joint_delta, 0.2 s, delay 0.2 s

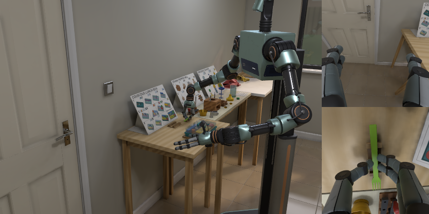R joints -9 45 69 48 -61 21, 343 -578 875, 7 -5 -100, 80 -60 9, 6, tips 0 -12 145, 12 11 146, -12 11 146. L joints -6 36 88 105 -39 9, 560 312 1082, 75 -58 -32, -62 -78 -4, 126, tips 0 75 145, 12 -74 147, -12 -74 147. Torso joints 934. Base. Camera 837 1584 1661, -12 -95 -30, -99 13 -1

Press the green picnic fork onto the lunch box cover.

R447544604511472568494t500525486i500482491m500482491 L499501501501501500500 B500500500
